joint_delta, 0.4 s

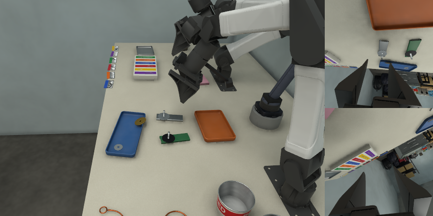R joints -7 -56 148 33 82 13, 284 -295 931, 82 3 -57, 15 95 26, 75. L joints 61 14 97 46 111 41, 284 -28 892, 49 -14 -86, 27 96 0, 56. Camera 434 634 1309, -10 -81 -57, -100 9 4

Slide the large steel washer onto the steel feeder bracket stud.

L518486519521509522499
